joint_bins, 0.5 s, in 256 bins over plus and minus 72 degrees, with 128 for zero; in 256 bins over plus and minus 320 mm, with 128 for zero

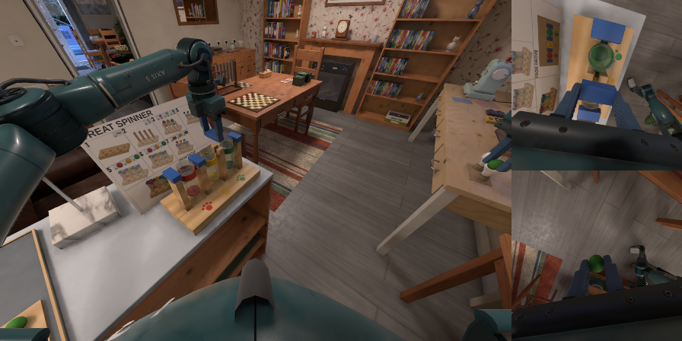R joints 114 70 -108 55 -86 99 -107, 444 -615 1074, 0 1 -100, -100 -2 0, 23. L joints 97 21 -85 62 -87 97 4, 584 132 1075, 3 -3 -100, -62 -78 0, 50. Torso joints 417. Base. Camera 113 0 1351, 74 0 -67, 0 -100 0

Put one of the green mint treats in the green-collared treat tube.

128 128 128 128 128 128 128 0 123 144 126 163 111 106 147 94 128 128 128 128
